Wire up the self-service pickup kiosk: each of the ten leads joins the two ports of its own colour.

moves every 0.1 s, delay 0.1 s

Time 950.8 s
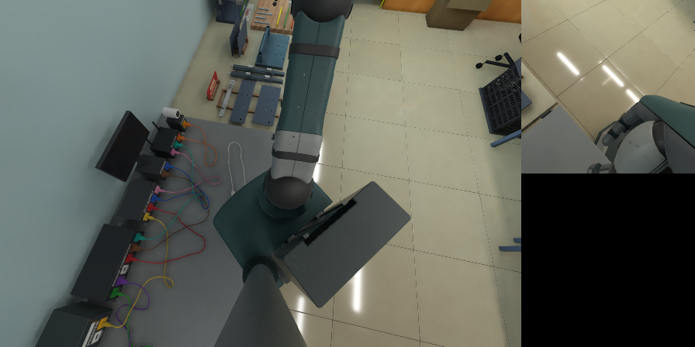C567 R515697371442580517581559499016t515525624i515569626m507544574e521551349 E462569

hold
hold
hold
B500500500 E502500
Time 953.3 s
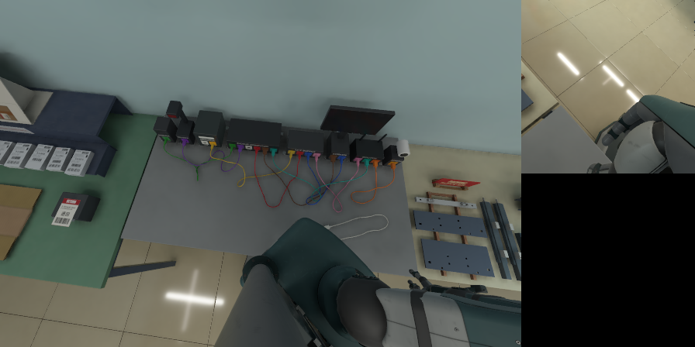C567 R628697231512579559505559420016t515525624i515569626m507544574e606551224 E548569

R474504515501502515500
R471504517500502517500
R467504520499501519500
R462503522497500521500
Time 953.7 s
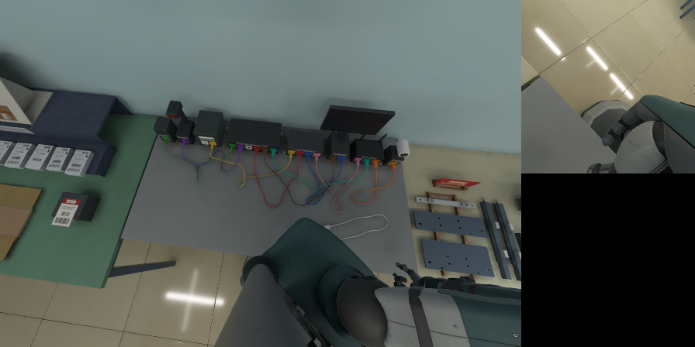C567 R616699237497580560490559420016t515525624i515569626m507544574e606551228 E548569

R460502524495498523500
R463501522494497522500
R476501513495497514500
R489501505498498507500
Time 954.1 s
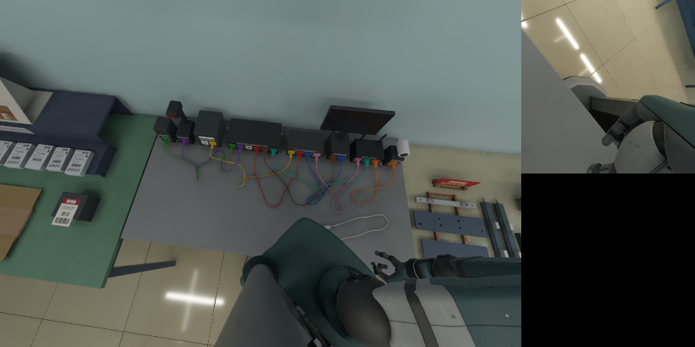C567 R600699246472580554475548416016t515525624i515569626m507544574e608554239 E548569

R490500504498498506500
R483501510496496509500
R474503518492493513500
R468506522489490516500
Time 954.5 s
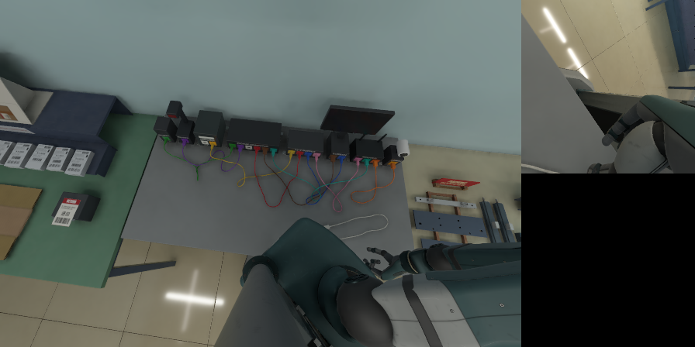C567 R593700250461579548475541412016t515525624i515569626m507544574e609556246 E548569

R467509522487487516500
R469510520487486513500
R479508513490490508500
R489505507494494505500
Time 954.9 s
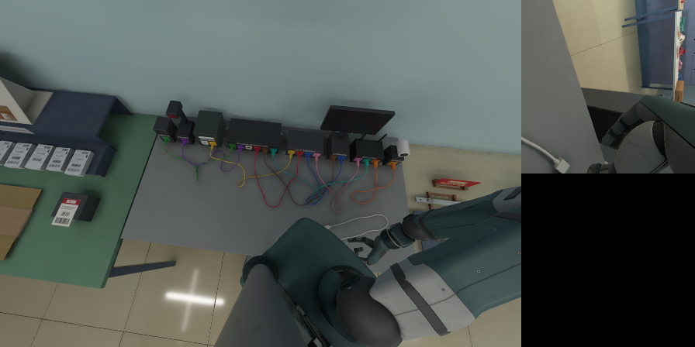C567 R580703257439576524485519403016t515525624i515569626m507544574e607566266 E548569

R493504504496495504500
R490506506495494504500
R484511512492490504500
R480515515489487505500
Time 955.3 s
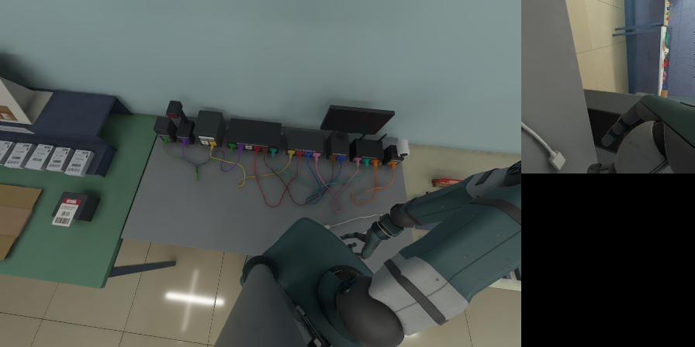C567 R575705260433573513493511401016t515525624i515569626m507544574e605572276 E548569

R484517512491489504500
R490517506495494502500
R497515501
R500511500500500500500
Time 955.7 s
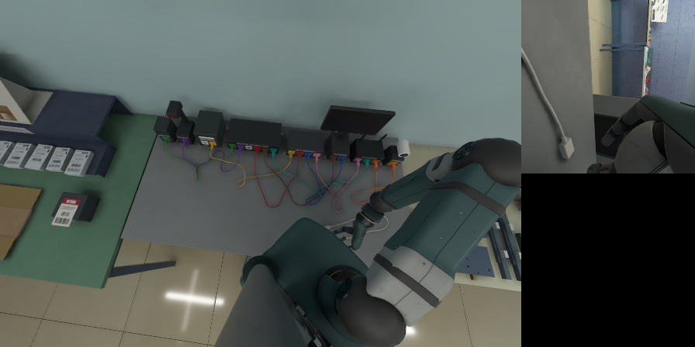C567 R569712263430571496506500400016t515525624i515569626m507544574e598583289 E548569

R501506500500500500500
hold
hold
R500500500
hold
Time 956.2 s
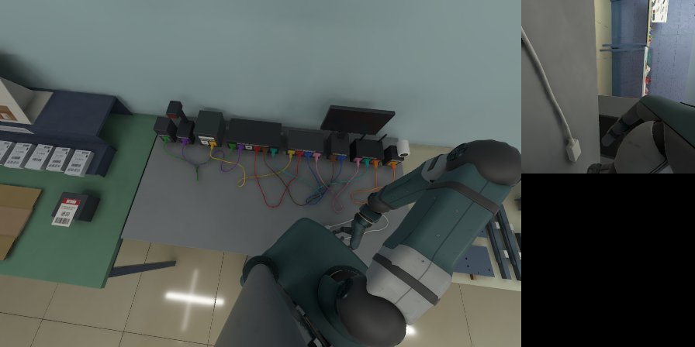C567 R569714263429571496506500400016t515525624i515569626m507544574e599586290 E548569

R500502500
R500505500
R500507500
R500508500
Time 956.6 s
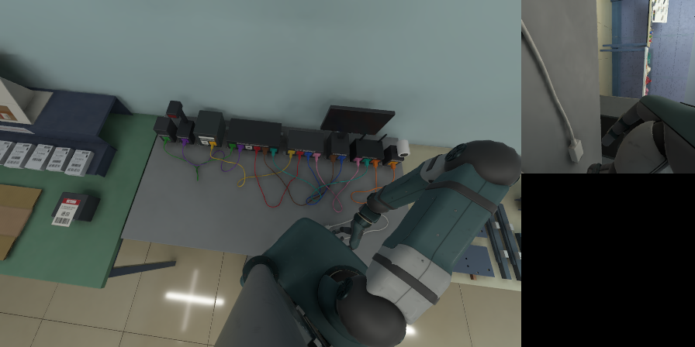C567 R569715263429571496506500400016t515525624i515569626m507544574e599587290 E548569

R499510500
R499512500
R499512500
R500511500
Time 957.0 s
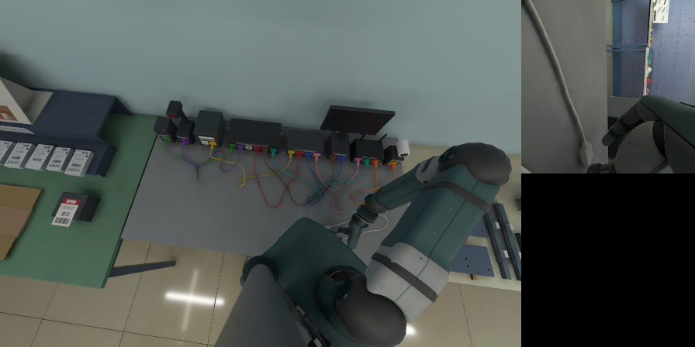C567 R569720263429571495506500400016t515525624i515569626m507544574e599591291 E548569

R500509500
R500508500
hold
hold
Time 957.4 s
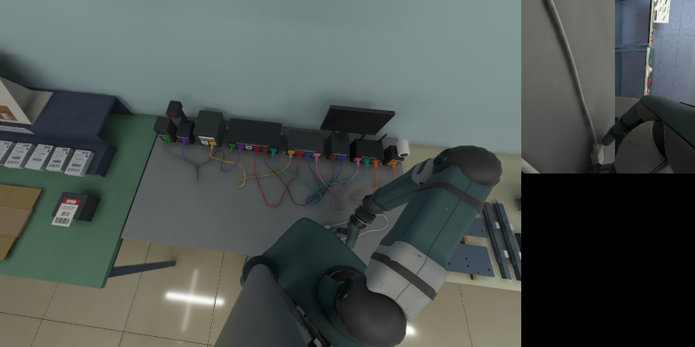C567 R569724263429571496506500400016t515525624i515569626m507544574e600595292 E548569

hold
Rt500505500i500494500
hold
Rt500505500i500494500
Rt501504500i501494500
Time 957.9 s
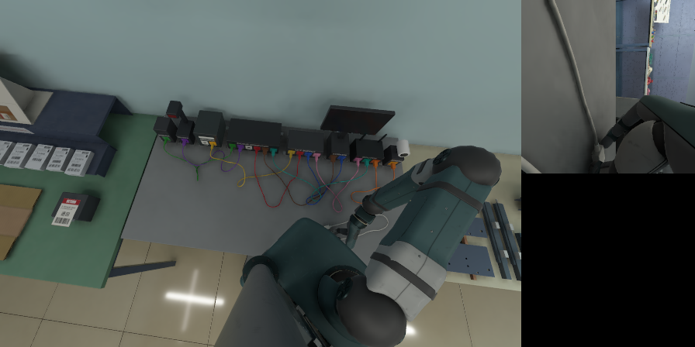C567 R569724263430571496506500400010t515529624i515564626m507544574e600595292 E548569

Rt501504500i501494500
Rt500504500i501493500
Rt500500499i500497499
Rt500505498i501492497m500500499
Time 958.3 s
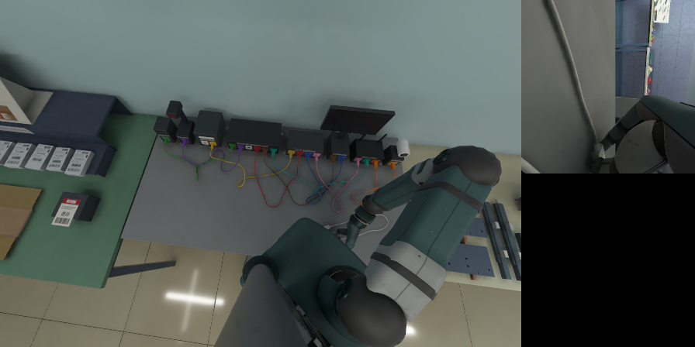C567 R569724263430571496506500400005t515532625i516560627m507544574e600595292 E548569

Rt501510497i502489496m500500497
Rt501508498i501493497
Rt501506499i501495499m500500497
Rm500500497
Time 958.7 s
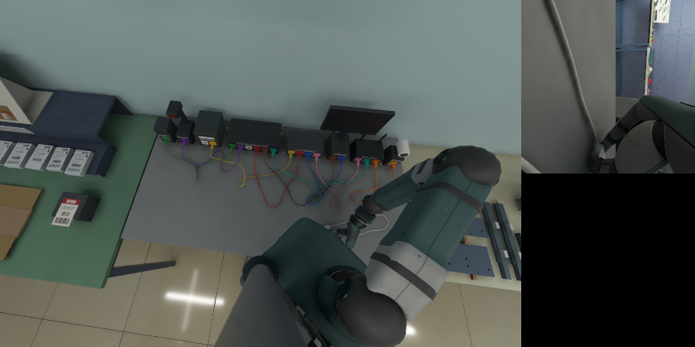C567 R569724263430571496506500400004t515532624i516558625m507544572e600595292 E548569

Rm500500497
Rt500507498i501493498m500500497
Rt500509498i501492497m500500497
R499497500t501511497i502489496m500500497
R499491500t501509498i501492497m500500497
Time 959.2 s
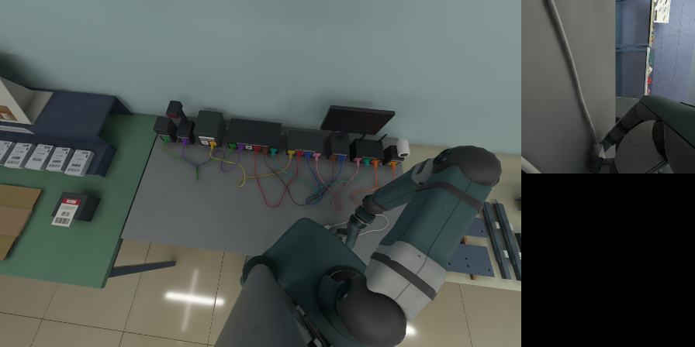C567 R569724263430571496506500400005t515532624i516558626m507544567e600595292 E548569

R498483502502497500500m500500497
R494476505504493501500
R488472508507487503500m500501498
R482471512510481504500
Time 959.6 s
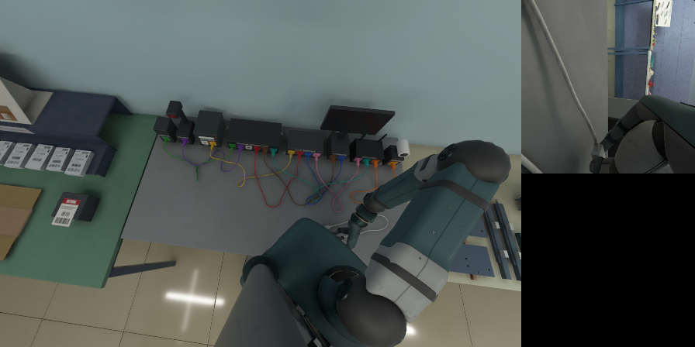C567 R568718264430571494510503401004t515532624i516559626m507544564e596588293 E548569

R479471515512477505500
R478472516512476505500t501510497i502489497
R477473516512475506500t501509497i502490497
R477474516512475507500
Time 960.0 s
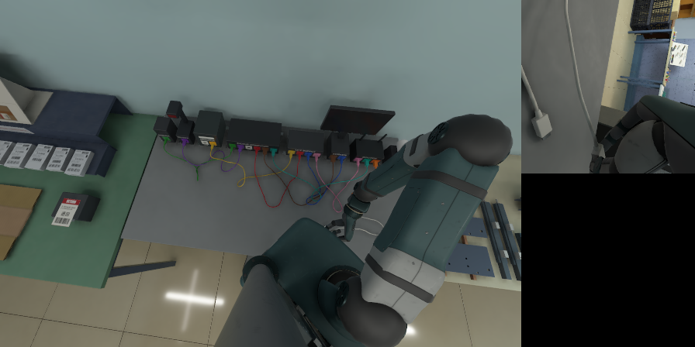C567 R560706269429568484539519410005t515532624i516559626m507545563e580573296 E548569

R477474517512474508500t501508498i501491497
R477474517512474508500
R482479514509479506500
R490488507505489504500t501509497i502490497
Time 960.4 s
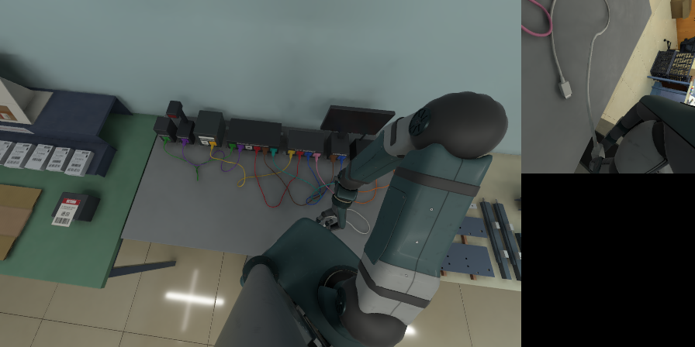C567 R550695276431566469566538435005t515532624i516559626m507545563e562560293 E548569

R495493505503493503500i502491497
R493491507504491503500
R486486510506486505500t501508498i501491497
R479481514508480507500
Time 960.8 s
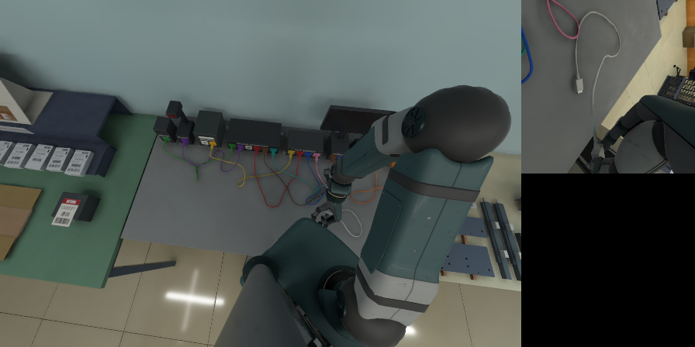C567 R545690279434565463573545448005t516533624i516559626m507545563e555555290 E548569

R476479517509475508500
R474479519510474509500
R474480519510474509500t501510497i502489496
R474482519510474509500t500508498i501491497
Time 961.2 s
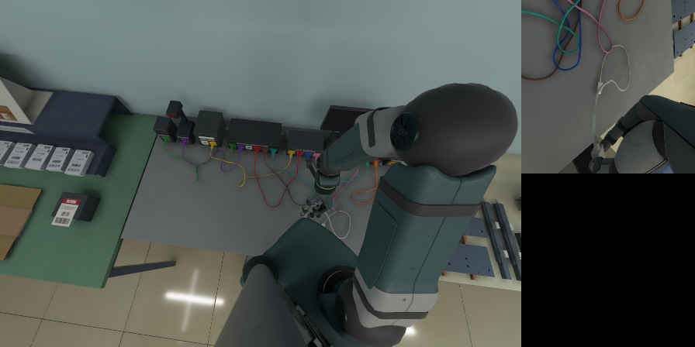C567 R536682285442564450580557480005t516532624i516559626m507545563e545547283 E548569

R473483519509474509500t500510497i501490496
R473485520509474509500i501491497
R473486520509474509500t500508498
R472488520509474509500t501510497i502490497
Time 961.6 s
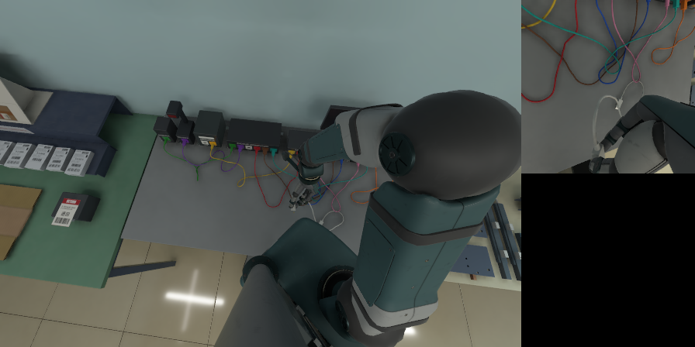C567 R524675293455565439572567518005t515532624i516559625m507545563e537542276 E548569

R472489520509474509500t501509498
R471490521510474509500
R470491521510474508500t501511497i502488496
R470493520510473508500t501509497i501490497
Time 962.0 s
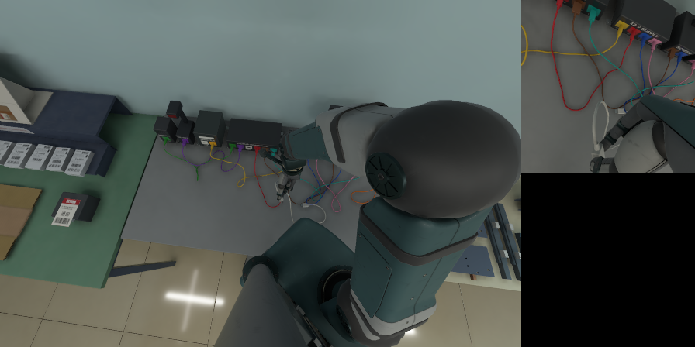C567 R512671300471569434551570551005t515533624i516559626m507545563e532540271 E548569

R469495520510473507500t501511497i501488496
R469496520510474507500t501513496i502486495
R474498517508479505500t501514495i502484494
R485499510505488503500t501516494i503482493
